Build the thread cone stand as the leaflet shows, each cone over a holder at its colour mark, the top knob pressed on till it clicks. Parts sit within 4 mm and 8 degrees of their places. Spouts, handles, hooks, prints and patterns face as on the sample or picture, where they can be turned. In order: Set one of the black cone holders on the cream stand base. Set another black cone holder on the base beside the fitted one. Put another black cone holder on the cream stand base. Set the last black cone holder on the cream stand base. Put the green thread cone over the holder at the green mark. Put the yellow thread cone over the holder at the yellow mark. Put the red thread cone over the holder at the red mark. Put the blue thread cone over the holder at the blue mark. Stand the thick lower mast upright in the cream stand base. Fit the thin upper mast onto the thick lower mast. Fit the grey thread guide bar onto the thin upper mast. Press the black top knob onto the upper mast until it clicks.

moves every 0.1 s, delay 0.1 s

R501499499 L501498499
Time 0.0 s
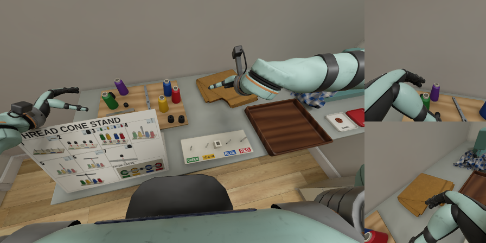C560 R539581336438567541576536554080t513490603i518589604m503590605e617529287 L416582319562559552560507420080t513510603i518411604m503411605e374576211 E496552

R501496499 L500495499
R501489498e501498498 L500489498e500493500
R500481498501500500500e501494497 L501481498501500500500e501487500
R500474498e501488496 L501475498e501481501
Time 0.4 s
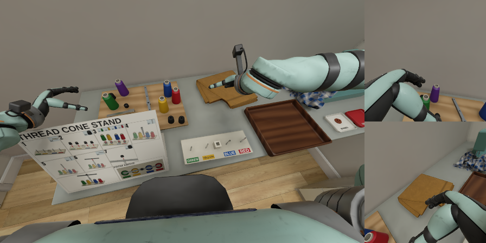C559 R539580337439567542576536554080t513490603i518589604m503590605e617531288 L416581321562558552560508420080t513510603i518411604m503411605e374576213 E496552

R501472498e500485495 L501472498e499477502
R501476499e500484496 L501475498e499478502
R501480500e499485497 L500479499e500482501
R500482500e499486497 L500482500e501483501
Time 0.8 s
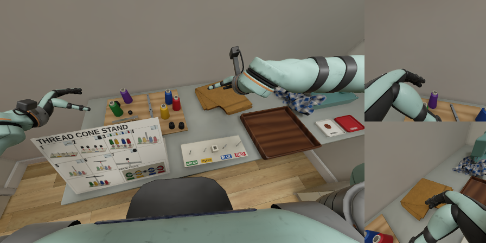C557 R538580342439567542576536554080t513490603i518589604m503590605e617534291 L416581326562558553560508420080t513510603i518411604m503411605e373577218 E496552

R500481500e499485497 L500481500e501482501
R501480499e500484497 L500479499e500481501
R501482498e500486497 L501481499e500482501
R501483499e499488498 L501483499e501483501
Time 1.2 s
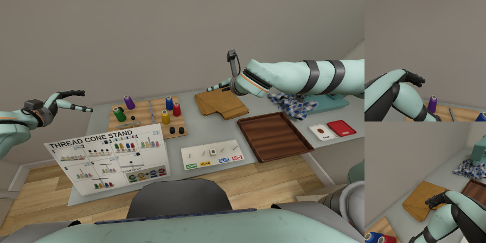C555 R538581346438567542576536554080t513490603i518589604m503590605e617537293 L416582329562558553560508420080t513510603i518411604m503411605e373578222 E496552

R501487500e499489499 L501487500e503486500
R500495500499500500500e499496500 L500494500499500500500e502493499
hold
L501500499
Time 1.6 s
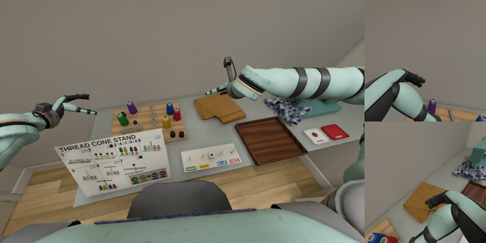C554 R538585348439567541576536554080t513490603i518589604m503590605e616540295 L415586332562559552560507420080t513510603i518411604m503411605e374581224 E496552

hold
hold
hold
B498502495
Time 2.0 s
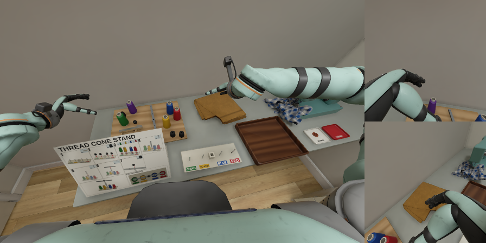C554 R538585348439567541576536554080t513490603i518589604m503590605e616540295 L416585331562559552560507420080t513510603i518411604m503411605e374580223 E496552

B495505487
B491508476
B486511466
B483515457
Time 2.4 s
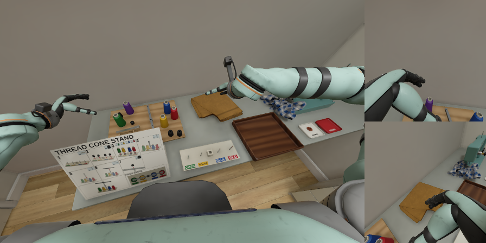C554 R538585347438567541576536554080t513490603i518589604m503590605e616540293 L416585331562559552560507420080t513510603i518411604m503411605e374580222 E496552

B480518449
B477521441
B474524435
B473526429
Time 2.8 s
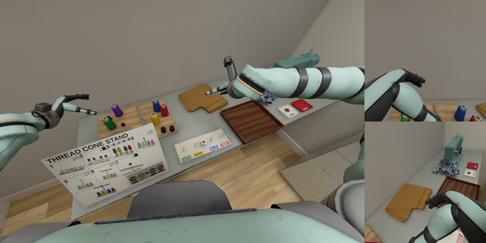C554 R538585348438567541576536554080t513490603i518589604m503590605e615540294 L415585331562559552560507420080t513510603i518411604m503411605e373580223 E496552

B472527425
B471528423
B470528422
B470528422
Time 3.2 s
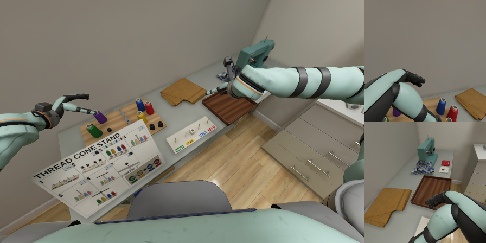C554 R538584348438567541576536554080t513490603i518589604m503590605e615540300 L416585331562559552560507420080t513510603i518411604m503411605e375580222 E496552

B471528423
B472527426
B473525430
B475523436
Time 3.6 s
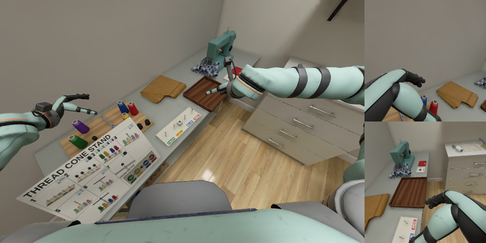C554 R538584348438567541576536554080t513490603i518589604m503590605e616540295 L416585332562559552560507420080t513510603i518411604m503411605e374580224 E496552

B478521442
B481518450
B484514459
B488511469
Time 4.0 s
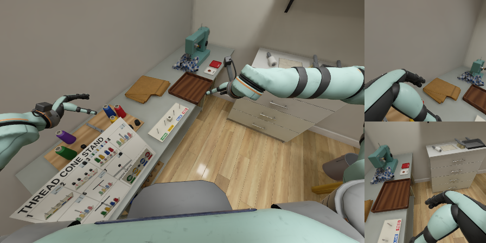C554 R538584348439567541576536554080t513490603i518589604m503590605e617540296 L416585332562558552560507420080t513510603i518411604m503411605e375580225 E496552

L502498501 B491508478
B495504488
R502499500
hold
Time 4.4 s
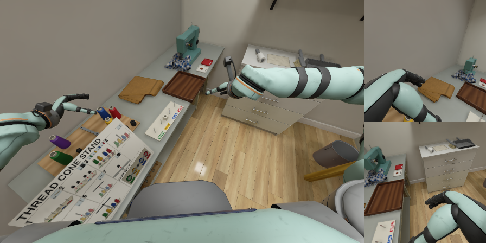C554 R538584348439567541576536554080t513490603i518589604m503590605e617540295 L416585332562558552560507420080t513510603i518411604m503411605e374580225 E496552

hold
hold
hold
hold
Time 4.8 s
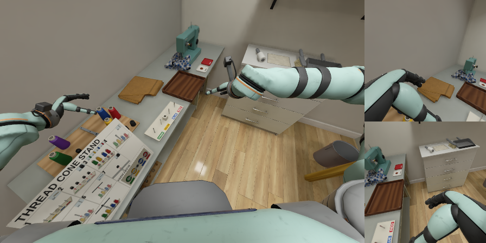C554 R538584348438567541576536554080t513490603i518589604m503590605e616540294 L415585331562559552560507420080t513510603i518411604m503411605e374580223 E496552

hold
hold
hold
E508499
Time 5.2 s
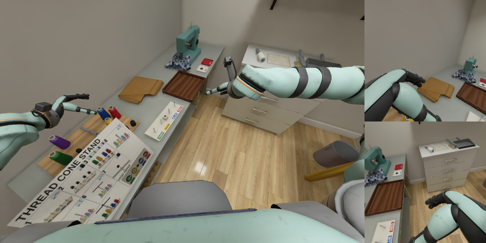C554 R538584348439567541576536554080t513490603i518589604m503590605e616540295 L416585331562559552560507420080t513510603i518411604m503411605e374580224 E496552

E532496
E564491
E594487
E608486
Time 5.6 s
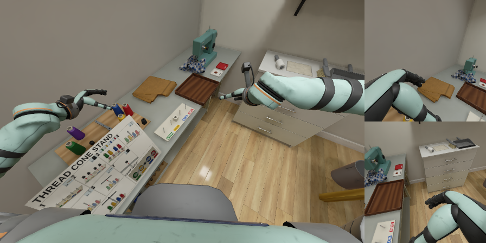C552 R563585337449567554586536536080t513490603i518589604m503590605e627540268 L440586348572559537541507409080t513510603i518411604m503411605e375581252 E509550

E604486
E580489
hold
hold
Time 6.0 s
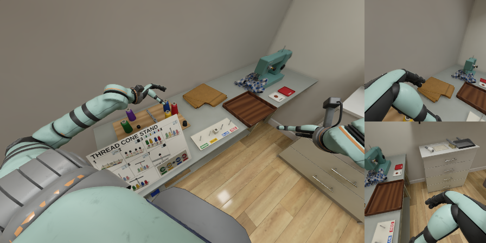C549 R598586306473567569593536501080t513490603i518589604m503590605e632542217 L489587363581559507504507400080t513510603i518411604m503411605e393582298 E531547

hold
hold
hold
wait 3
L499500501502500502500
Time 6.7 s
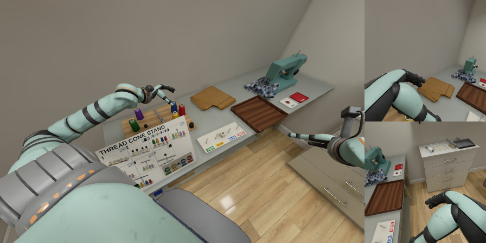C549 R599586305474567569593536500080t513490603i518589604m503590605e632542216 L490587363581559506502507400080t513510603i518411604m503411605e394582300 E532547

L497502504507500506500
L494504509512501512500e499492504
L492505514516502518500e496485507
L489506518521502523500e497484508
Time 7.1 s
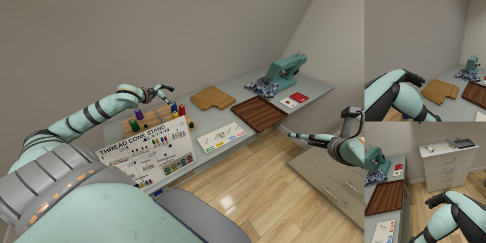C549 R599586305474567569593536500080t513490603i518589604m503590605e632542216 L488590368570570515498524403080t513510603i518411604m503411605e393579301 E532547

L485506521526503528500e498483508
L482504524530505534500e497479508
L479502527534506540500e498476509
L476497528537507545500e499473509
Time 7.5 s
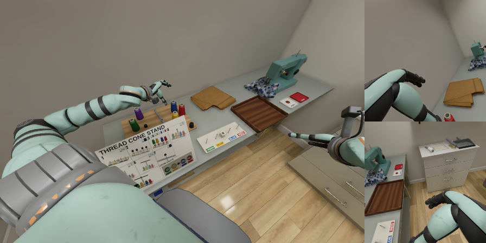C549 R599586305474567569593536500080t513490603i518589604m503590605e632542216 L480592378538582542475553419080t513510603i518411604m503411605e392570305 E532547

L475491528540508550500e500471509
L476485527542509555500e502468510
L477479524543510560500e501466507
L480475519544512563500e503466506
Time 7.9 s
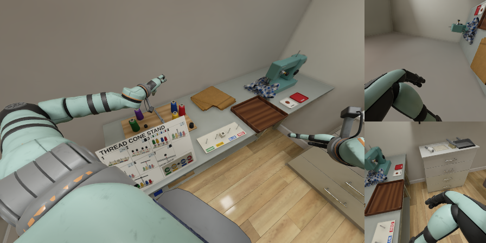C549 R599586305474567569593536500080t513490603i518589604m503590605e632542216 L467586393486543589416542467080t513510603i518411604m503410605e393556308 E532547

L483474514545513565500e504465504
L487474508545513566500e505462502
L490476502545514568500
L492482496543515568500
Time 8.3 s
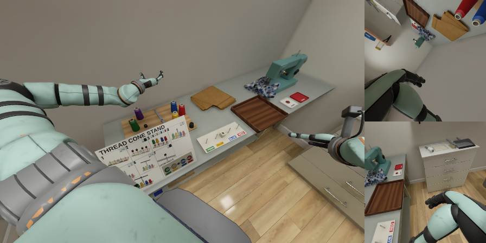C549 R599586304474567569593536500080t513490603i518589604m503590605e632542215 L461574398497473596405470488080t513510603i518411604m503410605e395539309 E532547

L492488492542516566500
L489495489539517563500
L485501487536518561500e507470493
L481506486533518558500e506475492
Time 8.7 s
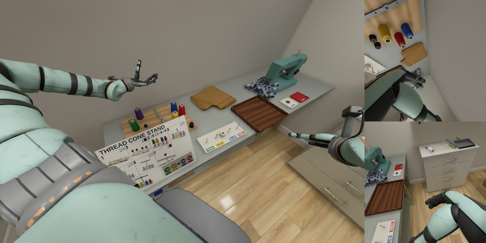C549 R599586304474567569593536500080t513490603i518589604m503590605e632541215 L459571394563451561466413466080t513510603i518411604m503410605e398523307 E532547

L475508486529518553500e507476491
L472509487524517548500e508478491
L470507488519516543500e507480491
L471505490515514537500e507483493
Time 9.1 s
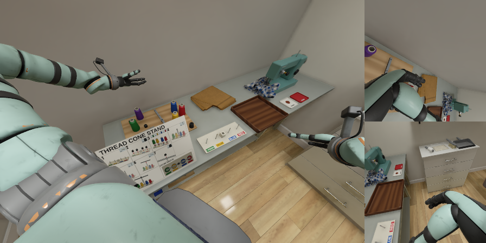C549 R599586305474567569593536500080t513490603i518589604m503590605e632542216 L448576388596499526518429432080t513510603i518411604m503410605e402513303 E532547

L473504491512512530500e506487494
L478503492508510523500e504491495
L484500494505507516500
L491499497503503508500
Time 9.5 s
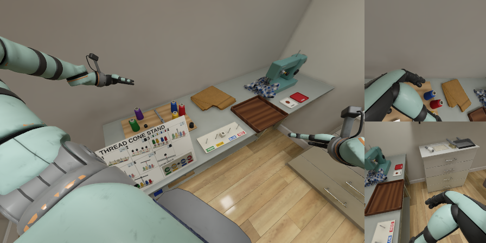C549 R599586305474567569593536500080t513490603i518589604m503590605e632542216 L437580384592537513531451418080t513510603i518411604m503410605e404509300 E532547

L497499498501501503500
hold
hold
hold
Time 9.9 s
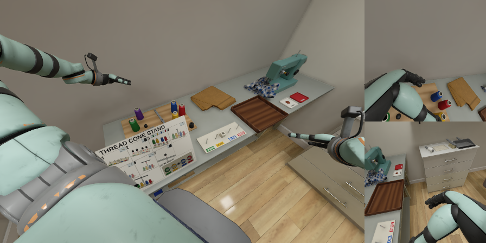C549 R599586305474567569593536500080t513490603i518589604m503590605e632542216 L435580384590541512531454417080t513510603i518411604m503410605e404508300 E532547

hold
L501497497
L501496497
hold
hold
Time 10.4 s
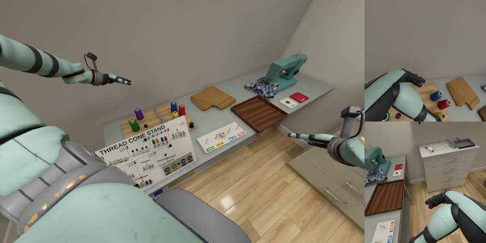C549 R599586305474567569593536500080t513490603i518589604m503590605e632542216 L436580383590541512531454417080t513510603i518411604m503410605e404508300 E532547

hold
L491506495503500498500t500496501i500504501m500504500
L481516491508500496500t500490501i500510501m500510500
L471527489513499492500t500489501i500512501m500512500
L465536487517497489500t500487500i500512500m500512500
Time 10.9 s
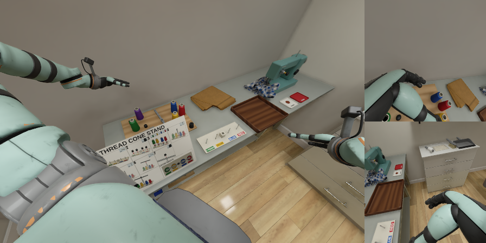C549 R599586305474567569593536500080t513490603i518589604m503590605e632542216 L430585381592536515529459413074t513504605i518418606m503417605e398515299 E532547

L462544487521493488500t500489500i500510500m500512500
L462548489522488489500t500496500i500502500m500502500
L465551491520483490500t500484499i500510499m500506499
L469553493517480492500t500497500i500503500m500503500
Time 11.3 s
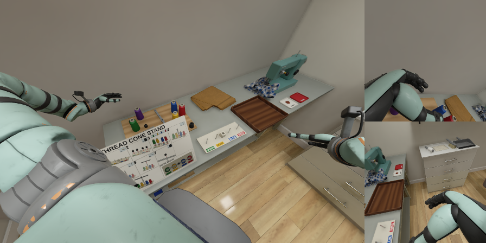C549 R600586305474567569593536500080t513490603i518589604m503590605e632542216 L412607377592509538539484409052t513492605i518428606m503427605e394538307 E532547

L473554495511479498500t500489499i500506500m500505500
L478555499504478503500t500504500i500498500m500501500
L488554506496479510500
L496553513489482516500
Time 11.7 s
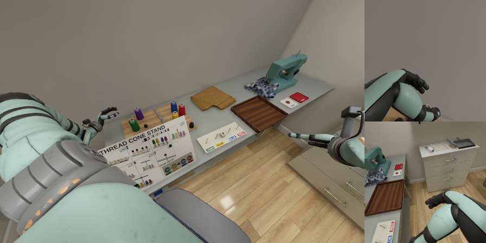C549 R600586305474567569593536500080t513490603i518589604m503590605e632542215 L402628378579506562562493422042t513486604i518432605m504431605e395561310 E532547

L501548515485486519500
L504541514484491519500
L506530512486495516500
L507519510490497512500
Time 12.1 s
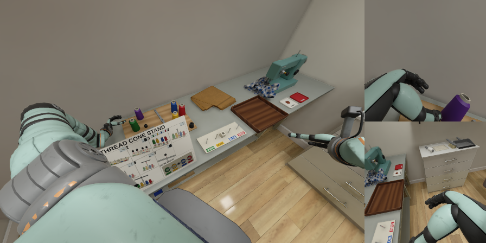C549 R599586305474567569593536500080t513490603i518589604m503590605e632542216 L402651385559542569576499435047t513490604i518431605m503430605e399567314 E532547

L505509504494498507500
hold
hold
hold
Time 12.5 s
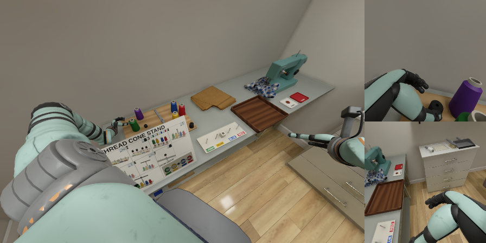C549 R599586305474567569593536500080t513490603i518589604m503590605e632542216 L404654387555549567577500436047t513490604i518431605m503430605e400568316 E532547

hold
hold
L500498500
hold
L500498500
